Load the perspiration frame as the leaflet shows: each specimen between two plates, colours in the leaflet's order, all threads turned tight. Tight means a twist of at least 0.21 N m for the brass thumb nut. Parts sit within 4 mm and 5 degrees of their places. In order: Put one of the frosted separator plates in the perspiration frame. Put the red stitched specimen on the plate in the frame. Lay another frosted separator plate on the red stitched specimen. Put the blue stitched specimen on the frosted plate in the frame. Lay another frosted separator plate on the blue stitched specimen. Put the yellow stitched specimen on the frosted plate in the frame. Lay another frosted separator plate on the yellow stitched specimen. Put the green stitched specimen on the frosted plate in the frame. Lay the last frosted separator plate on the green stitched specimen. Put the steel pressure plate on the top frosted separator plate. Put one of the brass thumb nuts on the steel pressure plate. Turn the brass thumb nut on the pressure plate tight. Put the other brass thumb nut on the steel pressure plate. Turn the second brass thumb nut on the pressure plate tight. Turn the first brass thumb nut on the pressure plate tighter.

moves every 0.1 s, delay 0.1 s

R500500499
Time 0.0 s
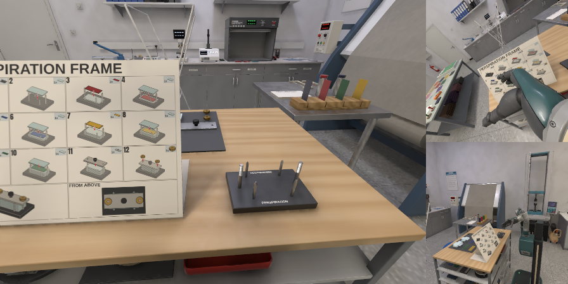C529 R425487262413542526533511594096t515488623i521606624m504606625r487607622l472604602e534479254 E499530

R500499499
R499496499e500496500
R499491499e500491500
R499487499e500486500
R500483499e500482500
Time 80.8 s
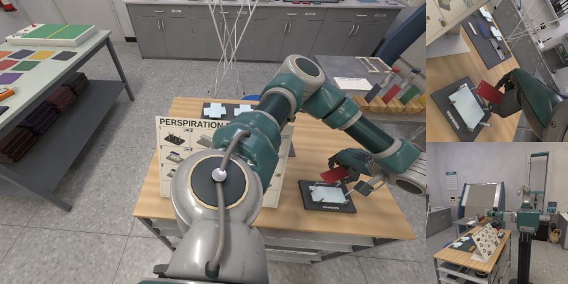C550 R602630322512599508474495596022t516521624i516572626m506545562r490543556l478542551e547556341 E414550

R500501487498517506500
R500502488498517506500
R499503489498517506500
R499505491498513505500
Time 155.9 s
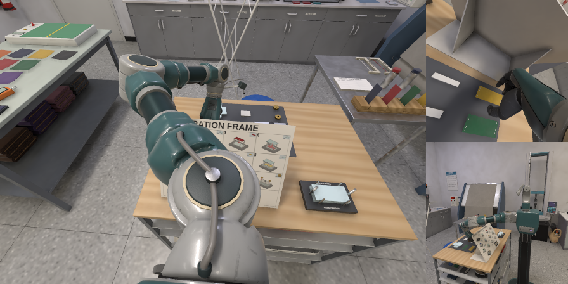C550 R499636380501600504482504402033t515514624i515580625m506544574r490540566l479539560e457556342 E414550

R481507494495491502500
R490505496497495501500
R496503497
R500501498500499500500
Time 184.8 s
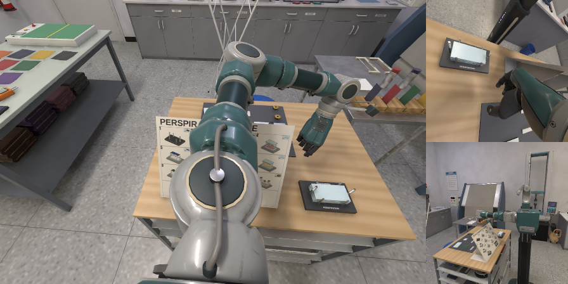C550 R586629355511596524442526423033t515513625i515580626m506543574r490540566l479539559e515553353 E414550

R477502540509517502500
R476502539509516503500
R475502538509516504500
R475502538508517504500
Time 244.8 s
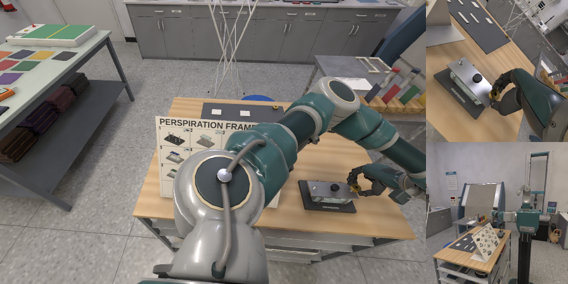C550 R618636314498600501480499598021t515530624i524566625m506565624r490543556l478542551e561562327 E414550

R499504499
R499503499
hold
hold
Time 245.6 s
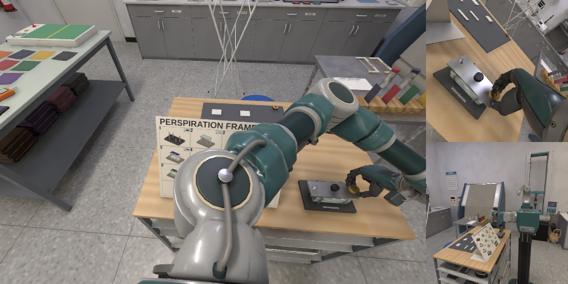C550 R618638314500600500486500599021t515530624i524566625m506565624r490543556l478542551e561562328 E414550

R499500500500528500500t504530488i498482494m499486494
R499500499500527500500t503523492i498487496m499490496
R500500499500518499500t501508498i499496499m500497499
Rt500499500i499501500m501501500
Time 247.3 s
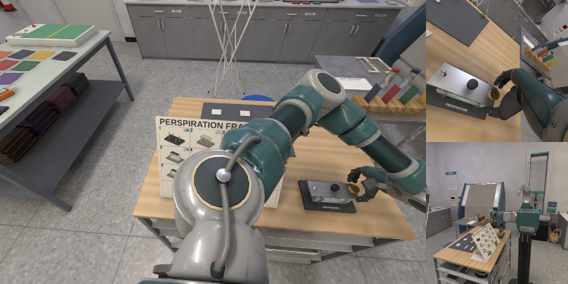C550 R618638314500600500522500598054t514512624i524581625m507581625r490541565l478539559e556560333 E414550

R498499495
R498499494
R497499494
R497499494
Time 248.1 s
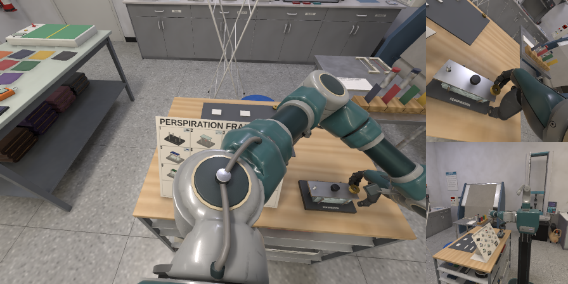C550 R618638309500600500522500598055t514512624i524584625m507581625r490541566l478539559e559561330 E414550

R510500485i500496500
R501500484
R493499485i500495500
R486500490
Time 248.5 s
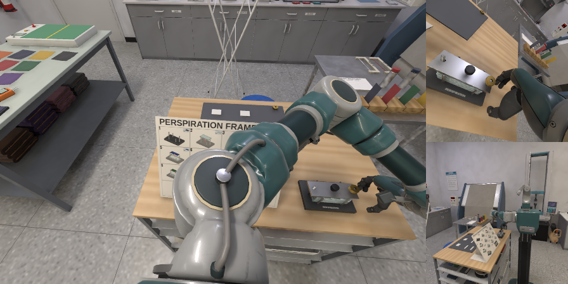C550 R621638304501600500522500598055t514512624i523583625m507581625r490541566l478539559e562561327 E414550

R481500496
R477500501
R476501506i503501501
R479501509i503505501
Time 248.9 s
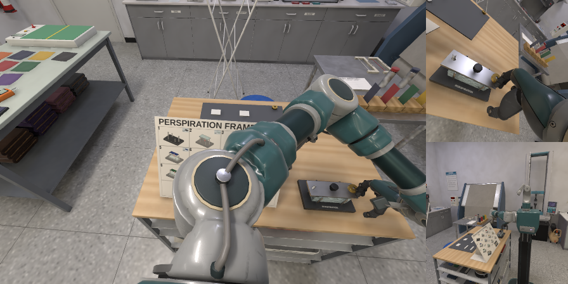C550 R615638302501600500523500597050t514512624i522575625m505579625r490541566l478539559e559561331 E414550

R480502512i502505501m502505501
R485503516m502511502
R493504519i500502500m502515503
R504504517m502517504
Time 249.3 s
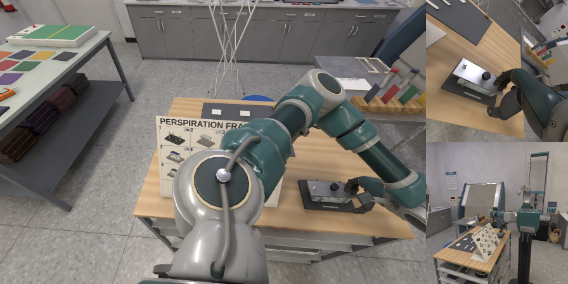C550 R610637306501600500523499597048t515512624i525581626m506570622r490541566l478539559e556560334 E414550

R514503512i499500499m501519504
R518501503m500511501
R517498497m499499500
R515498495m499494499
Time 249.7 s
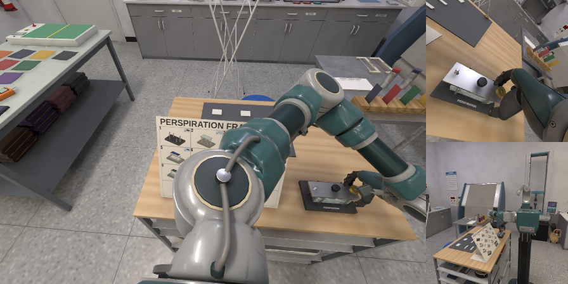C550 R614639310500600500522500598058t515512624i524581625m508589626r490541566l478539559e556560333 E414550

R516498494m499492499
R514499490
R511499486i499495501
R502499484
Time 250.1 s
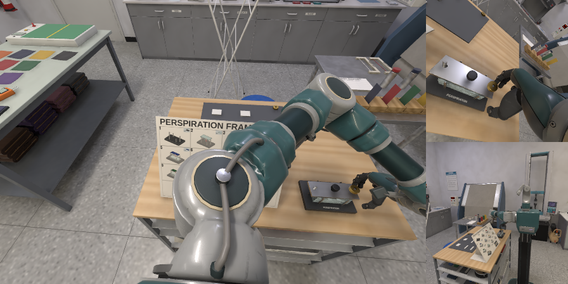C550 R621638307500600500521500598056t514512624i524585625m507582625r490541566l478539559e561561327 E414550

R493499485i499494500
R486500490i500495500
R481500496
R477501501i502496500
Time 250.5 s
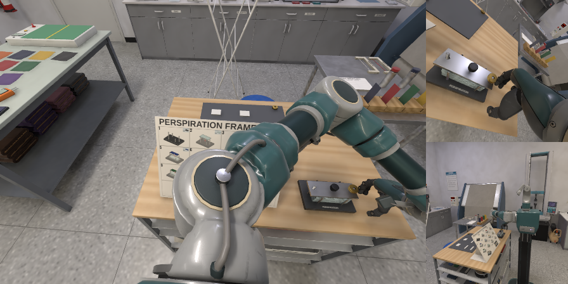C550 R620638302501600500522500597054t514512624i521581625m507581625r490541566l478539559e561561327 E414550

R477501505i502502500
R479502509i503506500
R480502512i502506500m502505501
R485503516m502510502
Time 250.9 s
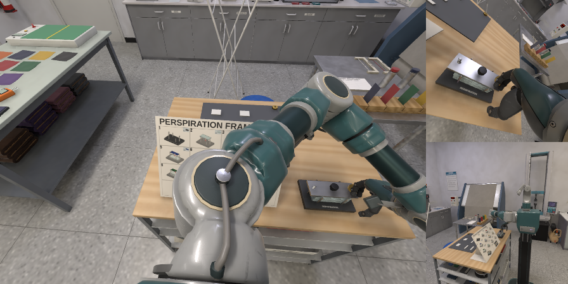C550 R612638304501600500523500597048t515512624i524578625m505571623r490541566l478539559e557560333 E414550

R493504519i500502500m502514503
R504504517m502517504
R513503513m501521504
R519503505m500520504
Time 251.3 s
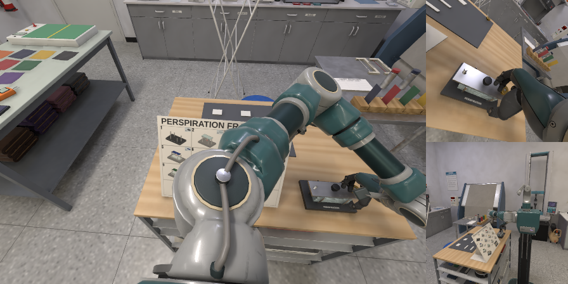C550 R611638310501600501521499598053t515512624i524581625m509579625r490541566l478539559e556560334 E414550

R519501498m498506500
R516499494m499495499
R514498493m499491499
R513498490i499497500
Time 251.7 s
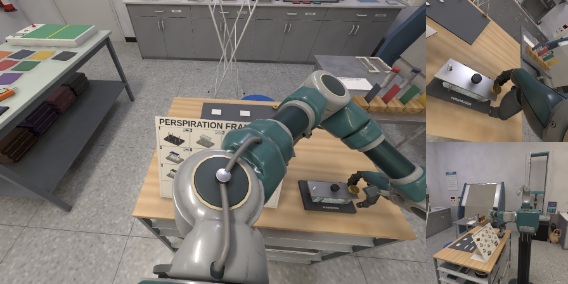C550 R618639309500600500521500598059t515512624i525585625m507587626r490541566l478539559e559561330 E414550

R511498486i498495500
R503499484i499494500
R493499485i499493500
R486500491i500495500
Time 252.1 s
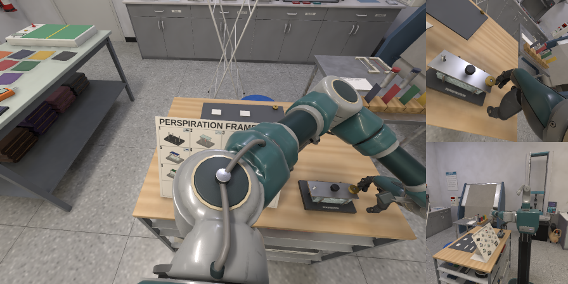C550 R622639305500600500522500598055t514512624i523583625m507582625r490541566l478539559e562561327 E414550

R482500497i501497500
R478501501i502498500
R477501505i502503500
R479501508i503507500
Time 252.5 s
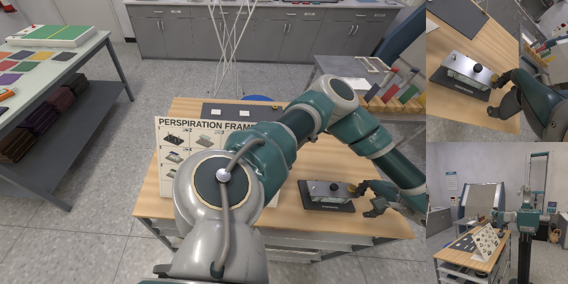C550 R615638302501600500523500597050t514512624i522574625m505580625r490541566l478539559e559561330 E414550

R480502512i503507501m502504501
R484503517m502509502
R492504520i500502500m502513503
R503504517m502517503
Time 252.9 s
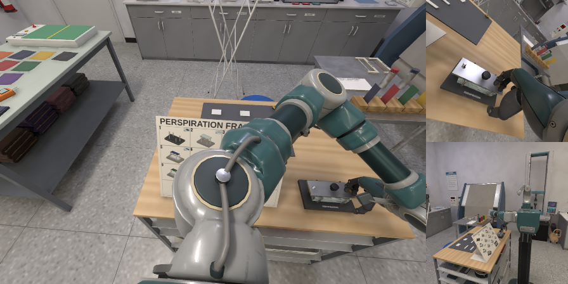C550 R610638306501600500523499597049t515512624i525582626m506570623r490541566l478539559e556560334 E414550

R513503512i499499499m501520504
R520503505i499499500m500519503
R518500498m499508501
R509498497m499497499
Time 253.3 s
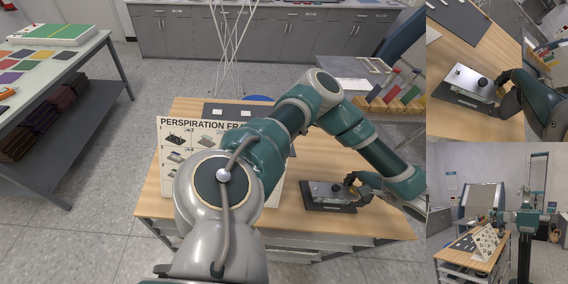C550 R615639310500600500522500598058t515512624i524581625m507590626r490541566l478539559e557560332 E414550

Rm499492499
Rm499491499
hold
R500500498i500496500
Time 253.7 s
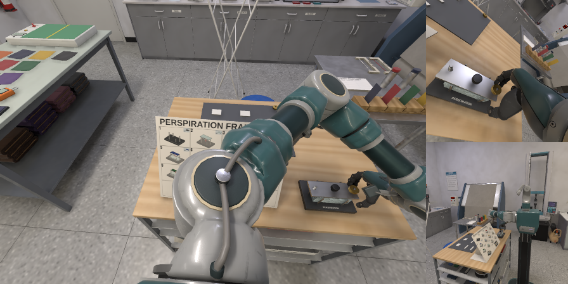C550 R616639310500600500522500598057t514512624i524584625m506583625r490541566l478539559e557560332 E414550

R506499495
R513499492i500496500m500497500
R515499488i499495500m500498500
R512500485i498492500m500499500
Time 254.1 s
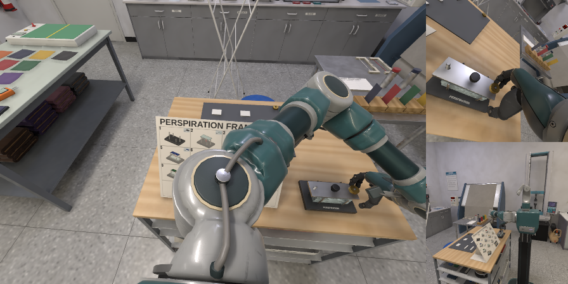C550 R619639309500600500521500598056t514512624i525585626m506581625r490541566l478539559e560560329 E414550

R503500483m500501500
R493499485i499493499
R486499491
R482500497i501500500
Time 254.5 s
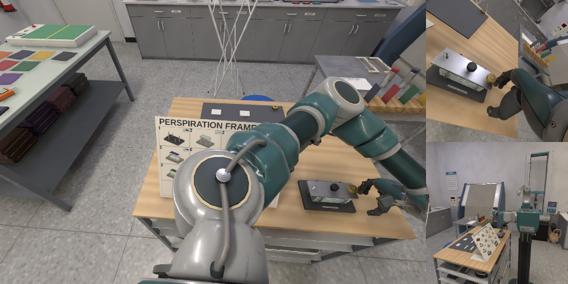C550 R620639302500600500522500598052t514512624i522577625m506581625r490541566l478539559e562561327 E414550

R480501501i502503500
R479501504i502506501
R480501508i502508501
R481502511i502507501
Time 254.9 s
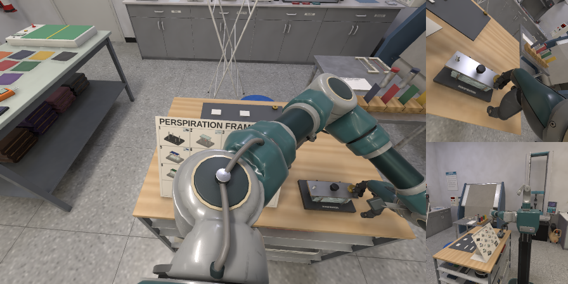C550 R614638302501600500523500597050t515512624i523577625m504576624r490541566l478539559e558560331 E414550

R485503516i501505500m502508502
R492504519i500501500m502513503
R503504517i499499500m502517504
R513504513m502520504
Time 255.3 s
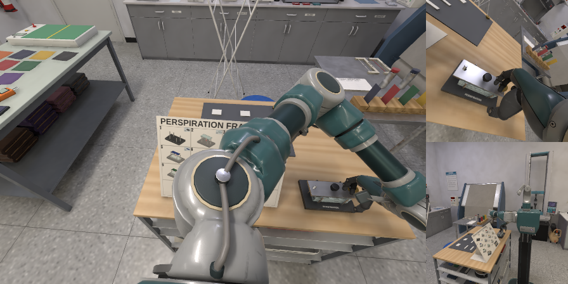C550 R610638308501600500522500597048t515512624i524583625m506568622r490541566l478539559e556560335 E414550

R521503506m501523504
R524503499m499516502
R519500494m498503500
R515498492m498493500
